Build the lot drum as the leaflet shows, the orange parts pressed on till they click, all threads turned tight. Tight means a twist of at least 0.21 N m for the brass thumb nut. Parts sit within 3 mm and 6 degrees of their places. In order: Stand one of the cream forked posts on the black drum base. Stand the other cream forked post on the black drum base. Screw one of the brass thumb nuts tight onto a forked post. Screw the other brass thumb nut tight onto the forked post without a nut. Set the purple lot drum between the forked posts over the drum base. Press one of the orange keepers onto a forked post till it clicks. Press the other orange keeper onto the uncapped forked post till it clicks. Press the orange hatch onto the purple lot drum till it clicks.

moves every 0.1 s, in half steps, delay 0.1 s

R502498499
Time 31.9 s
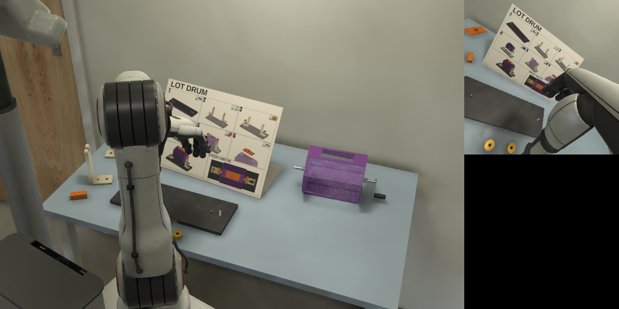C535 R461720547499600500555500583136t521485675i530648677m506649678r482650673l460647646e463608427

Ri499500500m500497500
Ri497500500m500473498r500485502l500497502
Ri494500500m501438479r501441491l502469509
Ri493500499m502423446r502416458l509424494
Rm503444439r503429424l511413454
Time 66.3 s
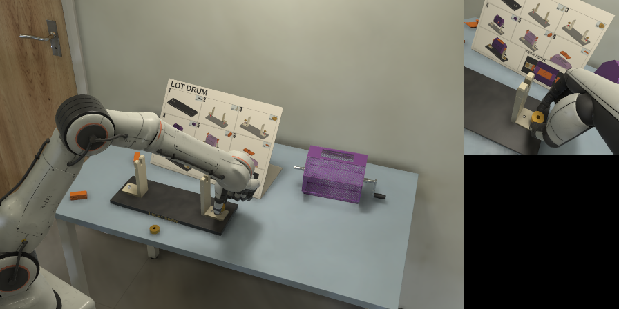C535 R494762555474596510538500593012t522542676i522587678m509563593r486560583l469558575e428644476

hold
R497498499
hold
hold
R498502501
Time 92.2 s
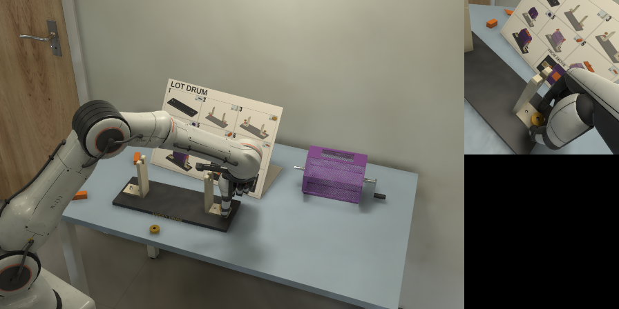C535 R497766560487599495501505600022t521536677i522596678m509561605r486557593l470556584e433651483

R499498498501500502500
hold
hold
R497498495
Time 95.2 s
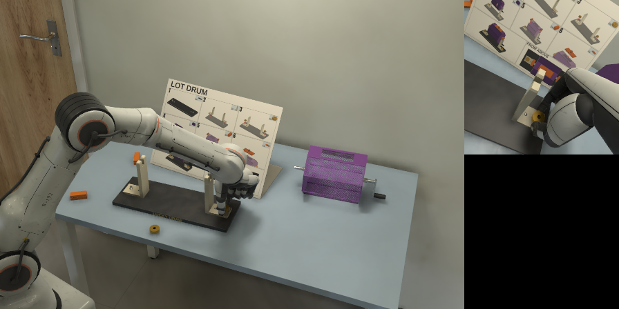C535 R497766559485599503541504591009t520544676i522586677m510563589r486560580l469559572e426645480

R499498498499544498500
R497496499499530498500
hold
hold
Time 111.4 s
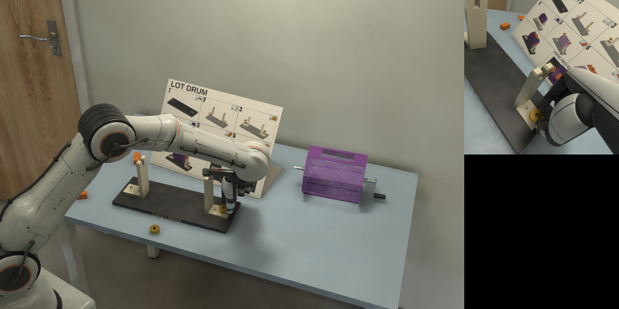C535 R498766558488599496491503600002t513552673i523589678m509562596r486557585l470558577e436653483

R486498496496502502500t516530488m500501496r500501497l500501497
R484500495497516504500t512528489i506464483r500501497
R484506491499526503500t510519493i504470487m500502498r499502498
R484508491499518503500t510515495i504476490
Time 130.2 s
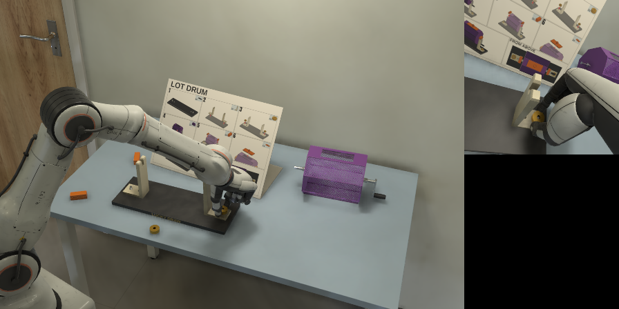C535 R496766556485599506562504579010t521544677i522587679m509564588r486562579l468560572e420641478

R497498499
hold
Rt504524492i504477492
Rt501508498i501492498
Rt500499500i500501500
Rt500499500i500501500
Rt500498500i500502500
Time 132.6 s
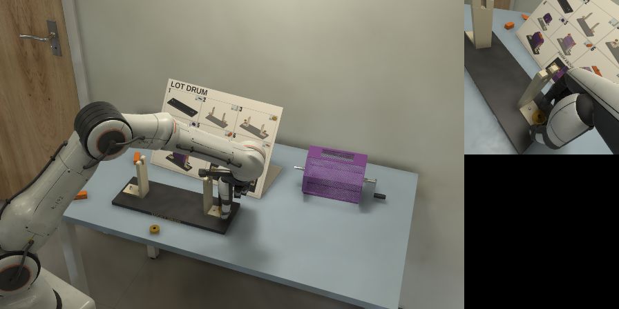C535 R496766556489599494489505599021t521537677i521597679m509562605r486557593l469555585e434652482

hold
hold
R497498499499500503500t500505500i500494500
R498498501t500510500i501488500
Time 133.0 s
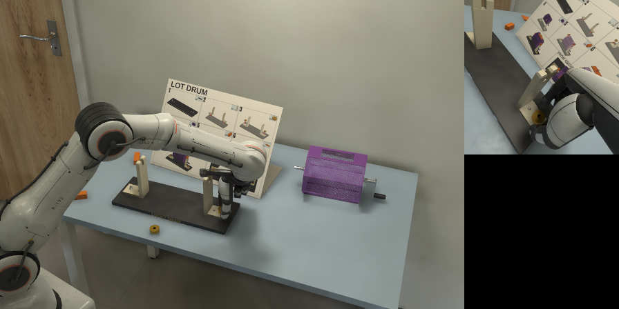C535 R496766556488599494489504599021t521537677i521597679m509562605r486557593l469555585e435652483

Rt500505500i500494500
Rt501508498i501491497m500500499r500500499l501501499
Rt501517495i502482494m500500496r500500496l501501496
Rt503527491i505472490m500499495
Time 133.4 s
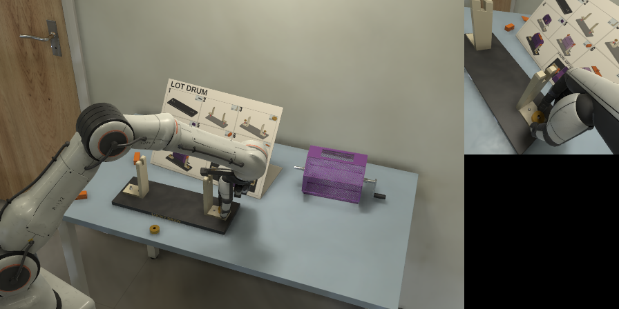C535 R496766557487599494489505599013t522542677i521591679m509562605r486558593l470556584e435653483

Rt502528490i505470489m500500495r500500496l501501496
Rt503529490i506469488m500500495r500500496l501501496
Rm500500496r500500496
R497498499498498501500t502528491m500500496r500501496l500501497
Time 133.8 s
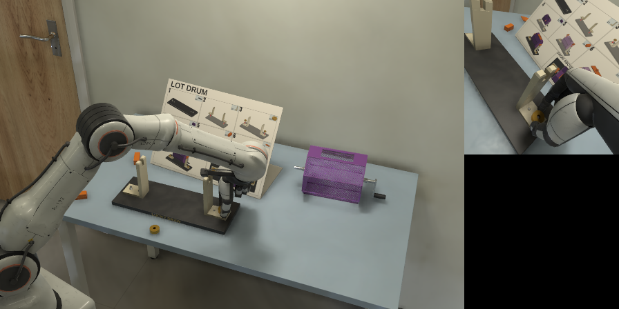C535 R496766557487599495489504599011t522544676i522591679m509562598r486558587l470557579e435653483

Rt502528490m500500496r500501496l500501497
Ri504468488m500500496r500501496l500501497
Rm500500496r499501496l500501497
Rm500500496l500501497
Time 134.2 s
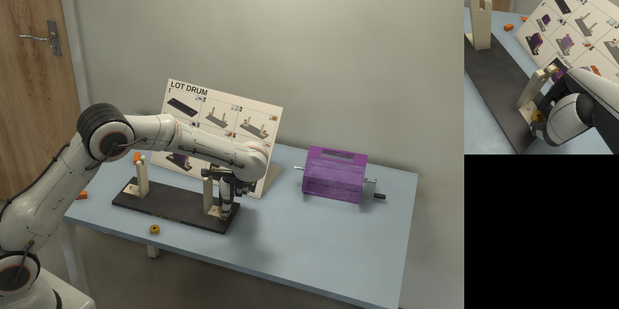C535 R496766557487599495489504599011t523544676i521591678m509562594r486558582l470558575e435653483

Rt501521493i504476492l500501499
Rt500507498i501492498m500500501r500500501l500500501
Rt500499500i500501500m500500503r501500502
Rt500499500i500501500l501499501
Rt500498500i500502500
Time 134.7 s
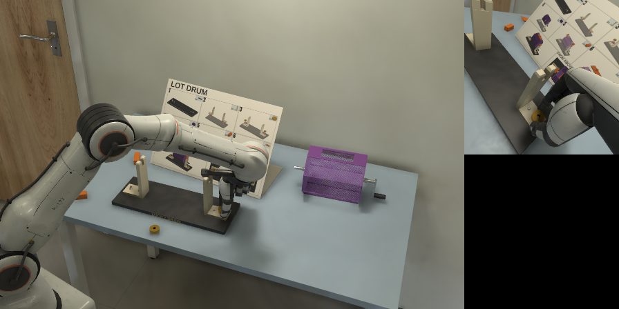C535 R496766557487599495489504599012t522543676i521591678m510562592r486559582l469559574e435653483

Rt500498500i500503500
Rt500495500i499505500m500500502r500499502l500499502
Rt500495500i500504500m499501505r499500505l500500504
Rt500497500m499501506r499500505l500499505
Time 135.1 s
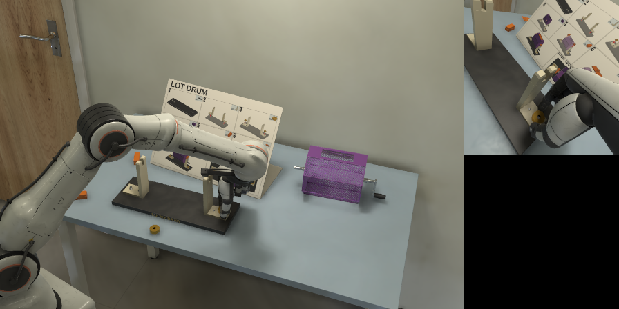C535 R496766557486599494488505599017t522540676i521595679m510562594r487558583l469558575e435653483

Ri500500499m499501506r499500505l500500504
Rm500501505r500501504
R495496498500498500500m500500503r500500503l500500502
R492494497i500499500m500500503r500500503l500500502
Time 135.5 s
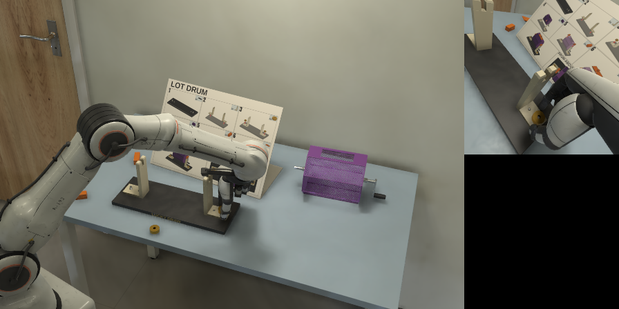C535 R496766557486599494488505599022t522537676i521597678m509563601r486558589l469557580e435653483

R495494498499504498500t499500500m500500503
R499498498499510498500r500499502l501499502
R499498498500508500500m500500502r500499502
Ri500499500
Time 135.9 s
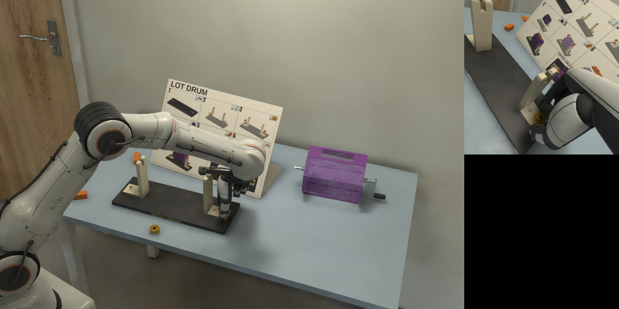C535 R495766556487599493491505599021t521537676i522597678m509562604r486558592l469557582e434652483

Rl501499501
Rm500500501
Rt500502500i499498500
R502498499502502499500t500507500i500492500
R506498499t500511500i500488500
Rt500510500i501489500
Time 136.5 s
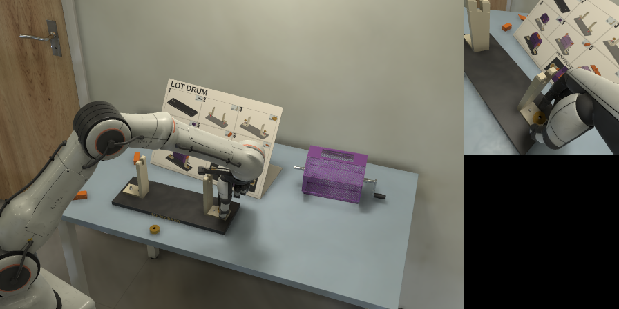C535 R495766557486599494493505600018t521539676i521595678m509562605r486557594l470556584e434652482

Rt501504499i501495498m500500499r500500499
Rt501514495i502486494m500500495r500500496l500501497
Rt502525491i504476490l501500496
Rt502526490i504475490m500500495r500500496l501501496
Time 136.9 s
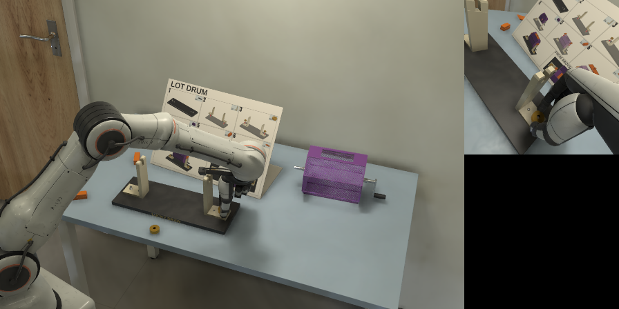C535 R496766556486599495493505600010t522544676i522589678m509562604r486557593l470556583e434652482

Rt502528491i504474491m500500496r500500496l501501496
Rm500500496r500500496
Rm500500496r500501496l500501497
Rm500500496r500501496l500501497
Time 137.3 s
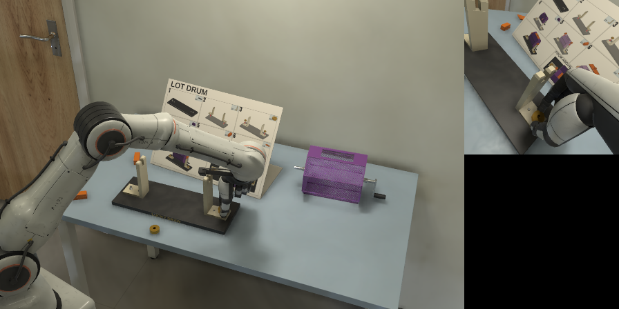C535 R496766556486599495493504600009t522545676i522588677m509563598r486557587l470557578e434652482

Rm500500496r500501496l500501497
R500498500500506500500m500500496r500501496l500501497
R500498500500516500500m500500496l500501497
R499498498499524498500m500501496r499501497
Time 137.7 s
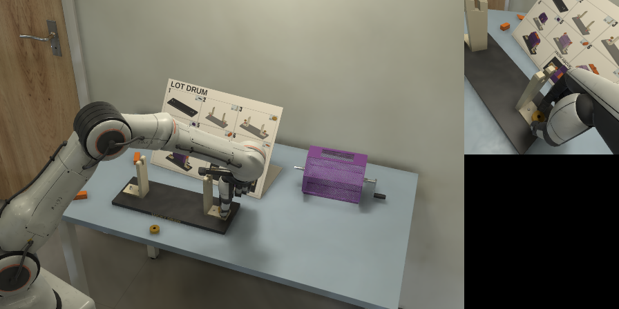C535 R496766556486599495495505600009t522545676i522588677m510563593r486558582l470558574e434652482

R499498498501526497500
R499498498502520499500r499502499
hold
hold
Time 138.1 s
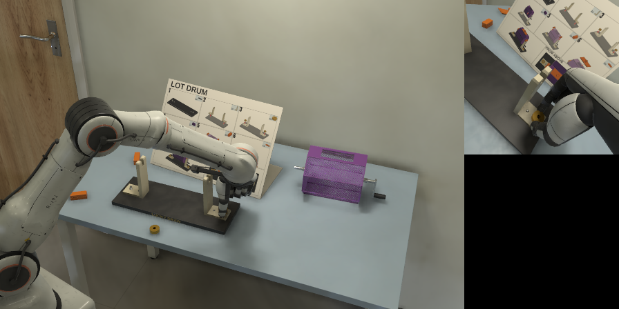C535 R496766556486599498512504599009t521545676i522588677m510564589r486559580l469559572e431648480

R500498500499510498500
R500498500499522498500
R499498498500526500500
R499498498500524500500
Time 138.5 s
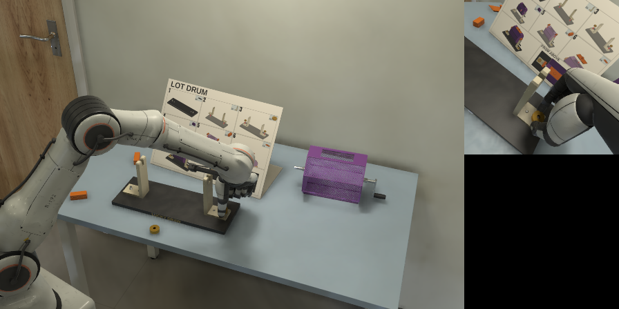C535 R496766556486599498520505598010t522544676i522587677m510564589r486560580l469559572e429647480

hold
R499498498501504497500
hold
R500498500500500500500
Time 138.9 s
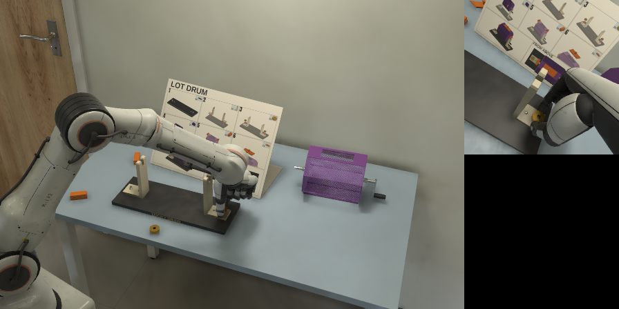C535 R496766556486599500531504595010t522545676i522588677m510564589r486560580l469559572e427645479

hold
hold
R499498498500512500500
R499498498500522500500
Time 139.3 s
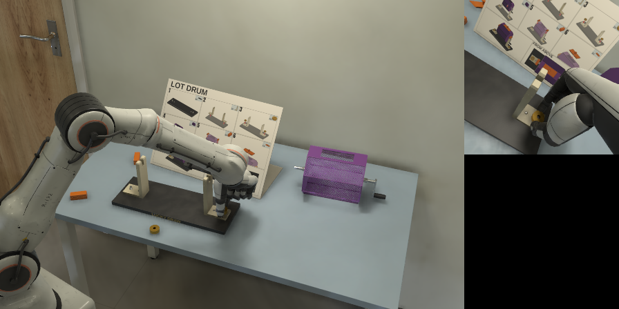C535 R496766556485599500531504595010t522545676i522587677m510564589r486560580l469559572e427645479

R499498498499526498500
R499498498499524498500
R499498498502514499500
R500498500
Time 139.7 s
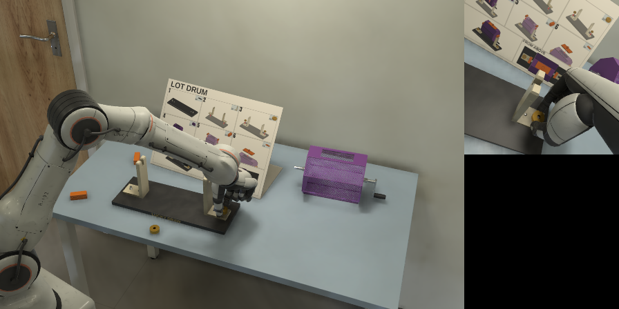C535 R496766556486599502547505588010t522545676i522588677m510564589r486560580l469559572e423643478

hold
R500498500499500498500
hold
hold
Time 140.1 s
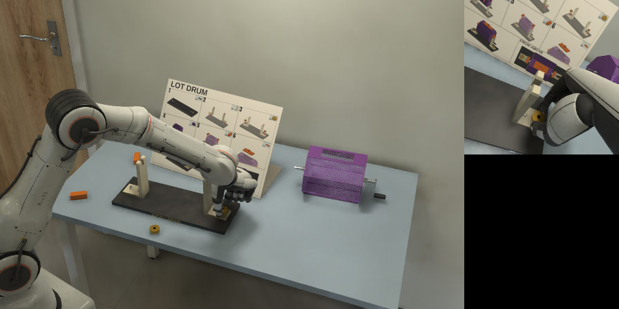C535 R496766556486599503549504587010t521544676i522587677m510564589r486560580l469559572e423642478

R500498500500510500500
R500498500500522500500
R499498498500526500500
R499496498500524500500
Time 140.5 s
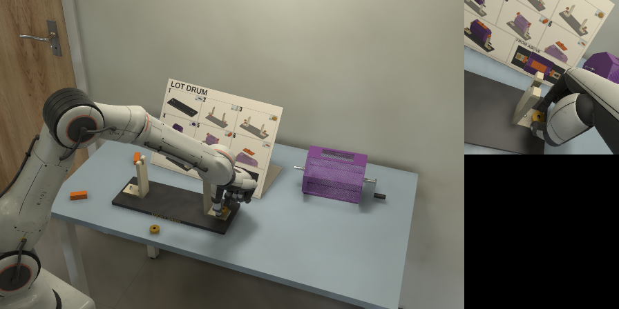C535 R496766556486599504555504583010t521544676i522587677m510564589r486560580l469559572e421641478

R500498500499514498500
hold
hold
R500498500500500500500t502522493i503481493r500501499
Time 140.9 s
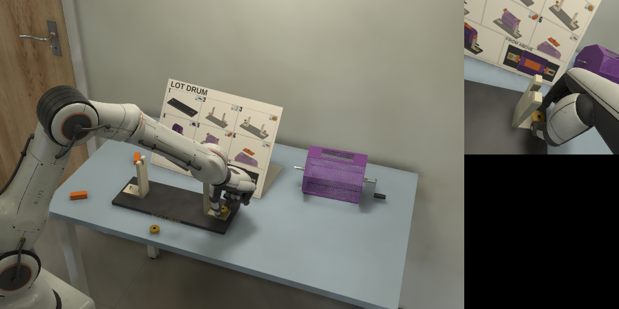C535 R496766556487599506564504576010t521544676i522587677m510564589r486560580l469559572e419640478

Rt500507498i501493498
Rt500499500i500501500r500499500
Rt500499500i500501500r500499500
Rt500499500i500502500
R499498498t500499500i500502500
Rt500495500i500505500m500499502r500500502l500499502
